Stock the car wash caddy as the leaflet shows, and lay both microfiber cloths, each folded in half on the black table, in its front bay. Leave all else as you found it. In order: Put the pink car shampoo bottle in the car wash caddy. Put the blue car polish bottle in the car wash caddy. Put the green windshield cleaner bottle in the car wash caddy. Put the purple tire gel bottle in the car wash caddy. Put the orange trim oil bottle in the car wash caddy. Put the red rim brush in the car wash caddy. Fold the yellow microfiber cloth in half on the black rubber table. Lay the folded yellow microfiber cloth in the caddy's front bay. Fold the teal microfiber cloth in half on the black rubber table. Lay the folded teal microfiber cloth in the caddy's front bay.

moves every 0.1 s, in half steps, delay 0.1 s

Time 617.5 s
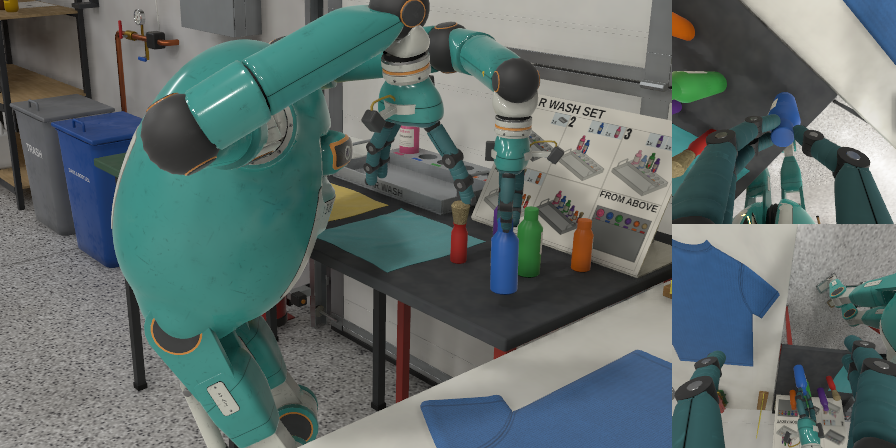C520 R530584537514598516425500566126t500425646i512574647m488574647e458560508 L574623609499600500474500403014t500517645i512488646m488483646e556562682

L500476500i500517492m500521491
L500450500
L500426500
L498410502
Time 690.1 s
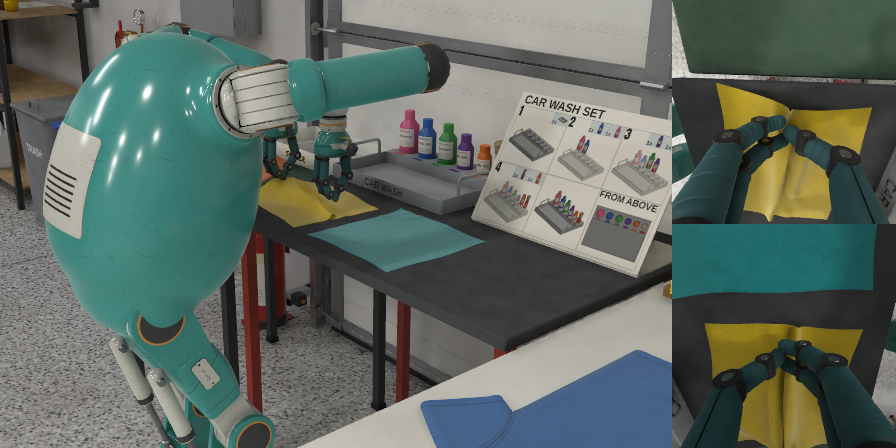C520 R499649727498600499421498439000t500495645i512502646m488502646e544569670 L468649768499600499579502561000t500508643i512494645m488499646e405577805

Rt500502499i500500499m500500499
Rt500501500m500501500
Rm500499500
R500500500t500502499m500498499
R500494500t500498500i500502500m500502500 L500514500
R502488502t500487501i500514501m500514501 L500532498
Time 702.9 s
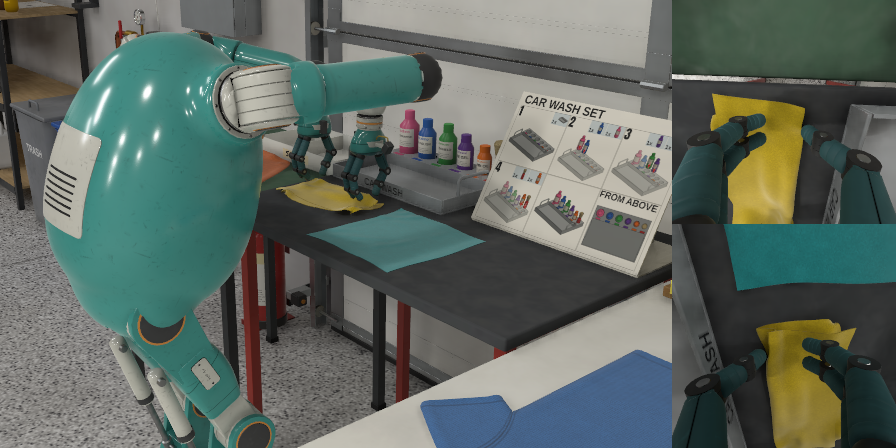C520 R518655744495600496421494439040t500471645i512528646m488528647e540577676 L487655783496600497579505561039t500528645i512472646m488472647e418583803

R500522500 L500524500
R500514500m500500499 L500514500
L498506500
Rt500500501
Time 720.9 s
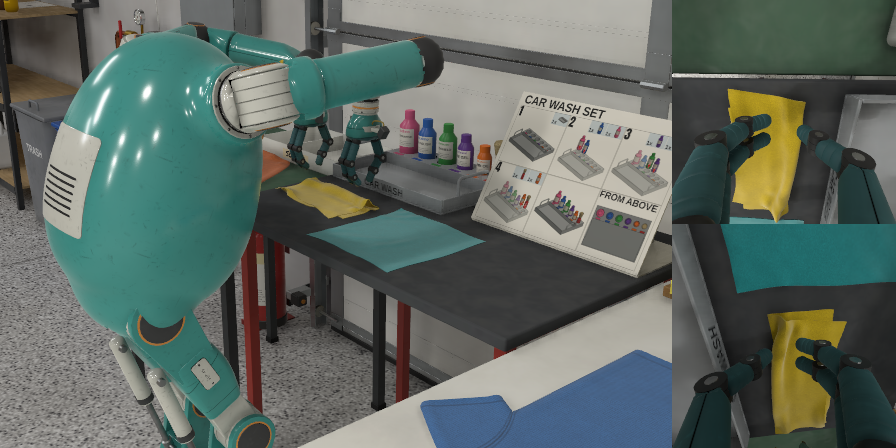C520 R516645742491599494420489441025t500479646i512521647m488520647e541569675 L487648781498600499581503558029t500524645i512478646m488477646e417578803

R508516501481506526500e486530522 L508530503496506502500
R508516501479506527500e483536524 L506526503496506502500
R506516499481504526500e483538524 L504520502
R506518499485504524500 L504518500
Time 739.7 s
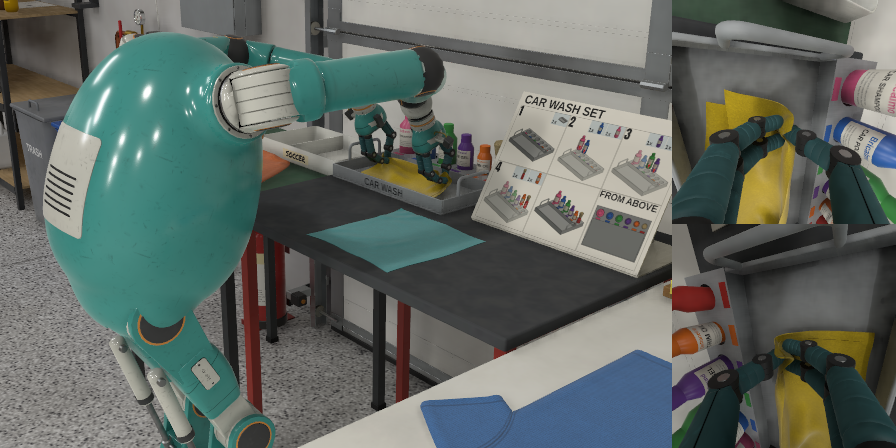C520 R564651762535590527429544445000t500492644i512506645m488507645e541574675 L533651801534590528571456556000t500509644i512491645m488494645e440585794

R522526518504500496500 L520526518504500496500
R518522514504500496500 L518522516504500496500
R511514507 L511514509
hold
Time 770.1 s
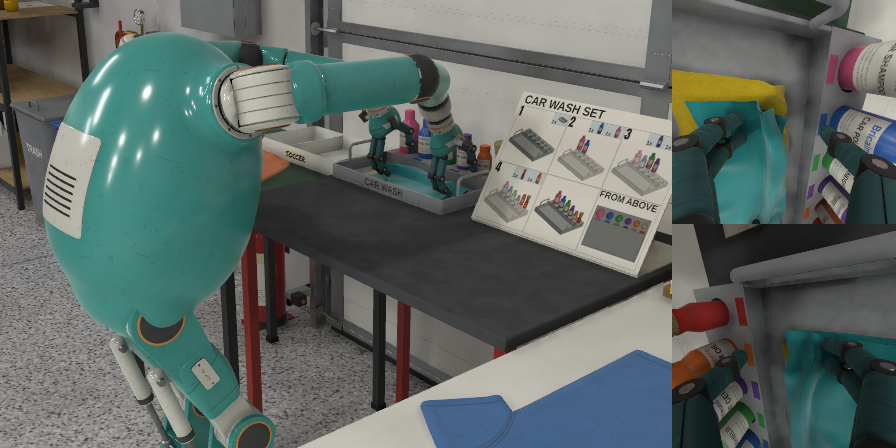C520 R573652762532591526429541444084t500450645i512553644m488551645e540576677 L540650800532591525572459556083t500549646i512447645m488451646e448586789

R496480496i500511500 L502472502i500504501
R493460495i500505501m500511500 L496456496i500504501
R489442491i500493502m500501501 L485446490498500500500
R480436486500500500500i500487502m500487502 L476442483496500502500
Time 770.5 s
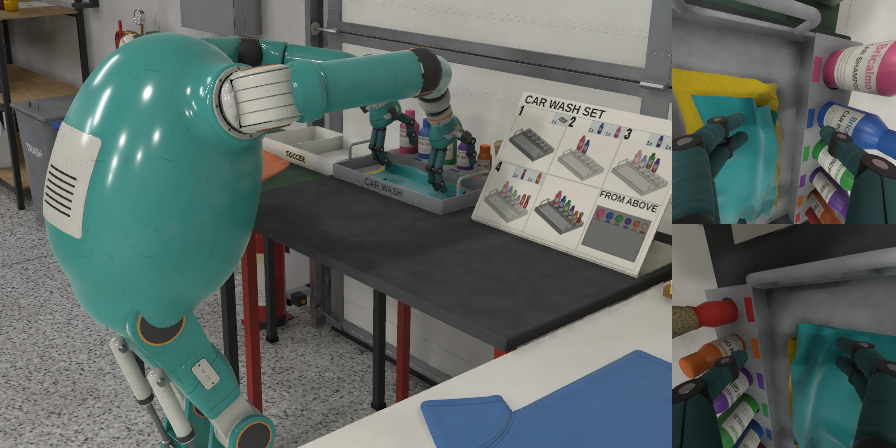C520 R572644761532591525429541443096t500451645i512562645m488565645e541571675 L539642799532591525572459556080t500549646i512451647m488452646e446581791

R469432475497500506500i500487502m500484502e509446473 L465438472495500507500i500501500e478456517
R455430463491502511500m500487501e508442469 L451436461493502509500
R444430452491502511500e510442463 L439436457491502511500
R435434445491502511500i500498500e509444457 L430438456491500511500
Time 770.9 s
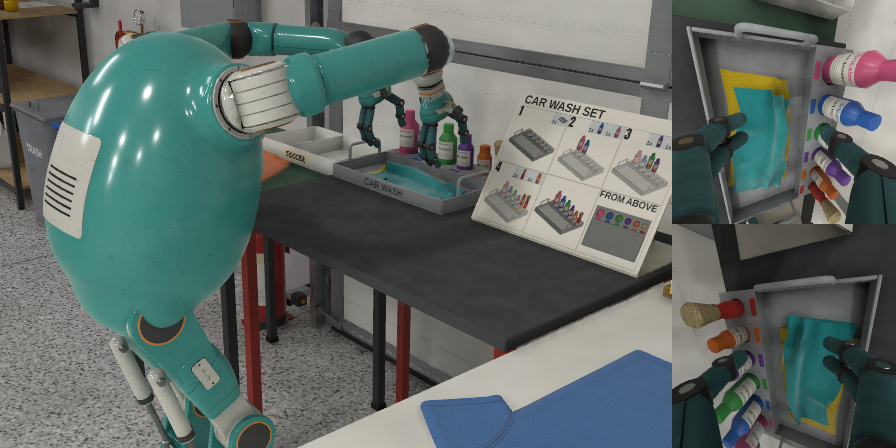C520 R562629753528594521426535442082t500450646i512549647m488550646e544558667 L529628791527594520574466557080t500549646i512452647m488452646e440572795

R432440435489502513500e509450453 L424444454491500511500
R429446430490500515500e508456451 L420450455489500513500
R429454428489500513500e506460449 L416458455490500515500
R431454428489500513500e504464449 L416456457489500513500
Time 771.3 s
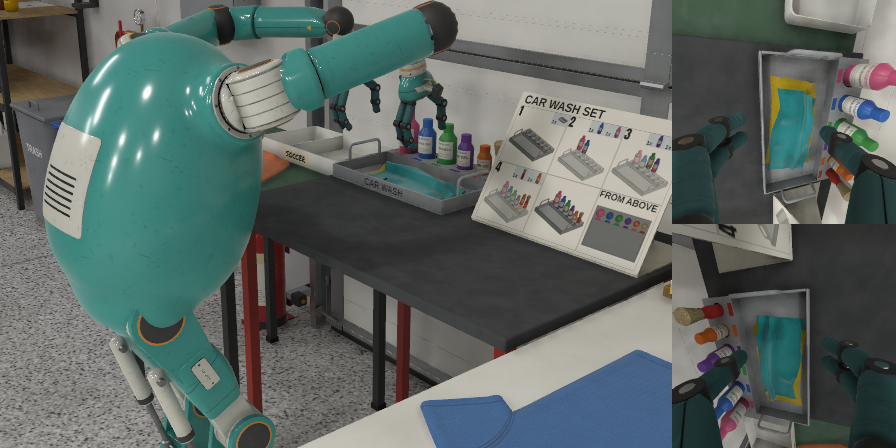C520 R547617738519597515423524441081t500450645i512548647m488549646e545548656 L512617782519597514577476559080t500549646i512452647m488452646e430565799

R434456431491500511500e503470453 L421458459491500511500
R438464437491500511500e501474458 L429466464491500509500
R454472451493500509500e499478470 L446474472493500509500
R468480469495500507500 L464482482
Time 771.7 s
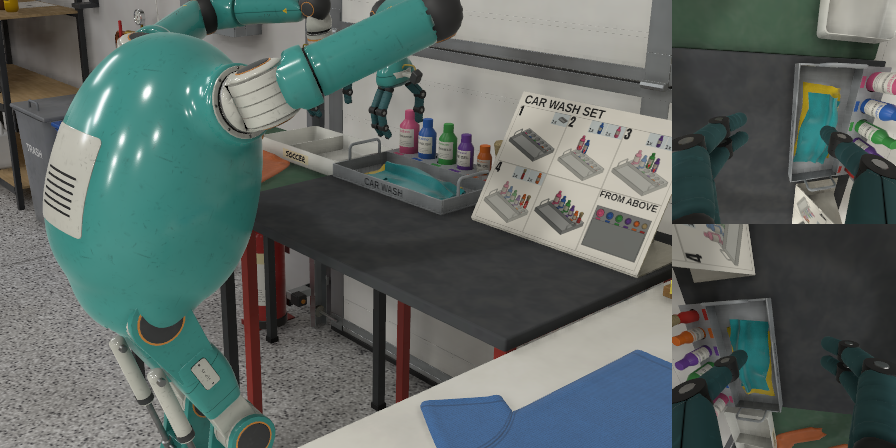C520 R534608725513599510422516440081t500450645i512548647m488549646e545542647 L496609774513599509578484560080t500549646i512452647m488452646e422560801

R484492484 L483492492496500504500
L496498498
hold
hold
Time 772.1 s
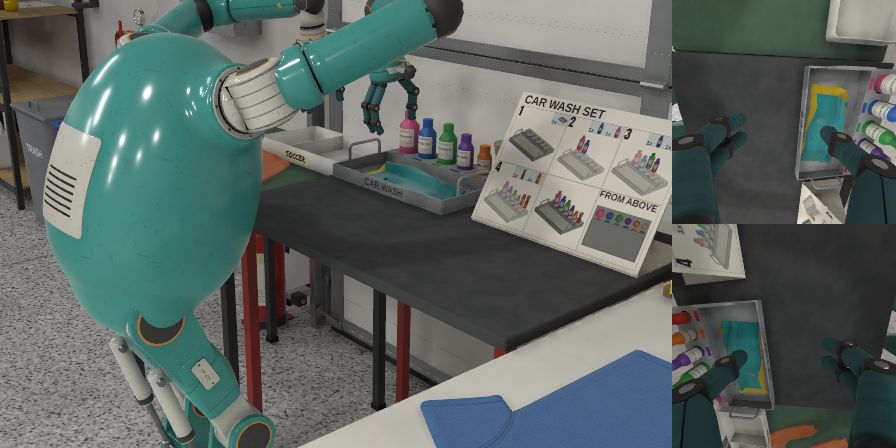C520 R532607723511599509421514440081t500450645i512548647m488549646e545541645 L494607773511599508578486560080t500549646i512452647m488452646e421559801

hold
hold
hold
hold
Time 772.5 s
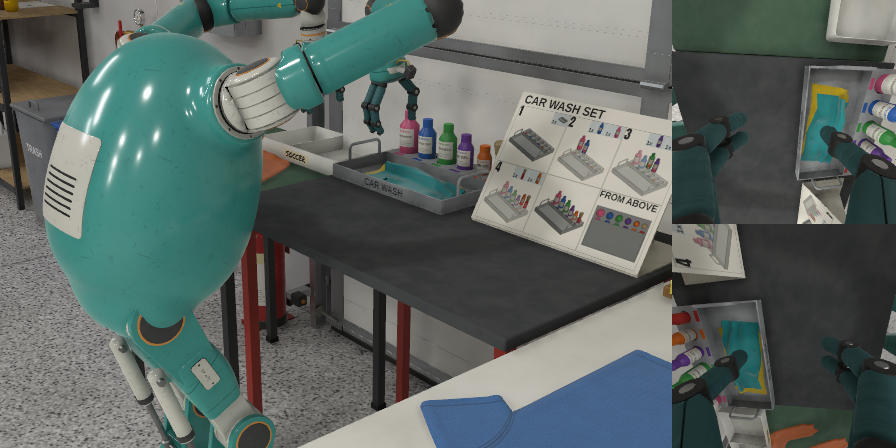C520 R532607723511599508421514440081t500450645i512548647m488549646e545541646 L494608773511599508578487560080t500549646i512452647m488452646e421559801

hold
hold
hold
hold
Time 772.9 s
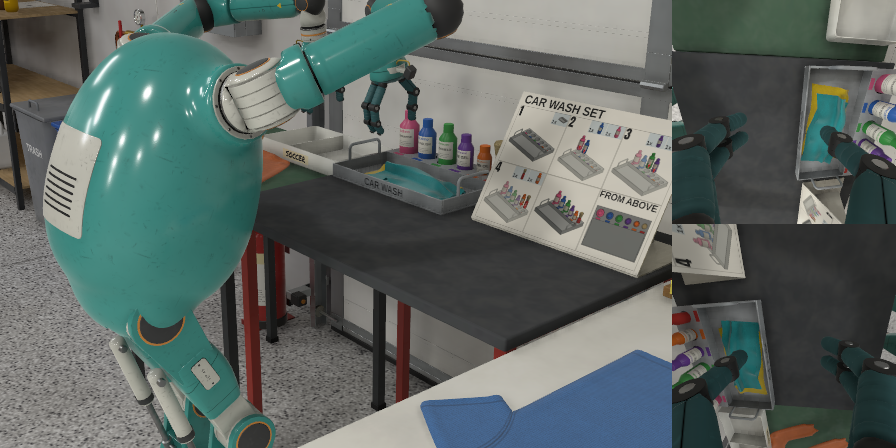C520 R532607723511599508421514440081t500450645i512548647m488549646e545541646 L494608773511599508578487560080t500549646i512452647m488452646e421559801

done
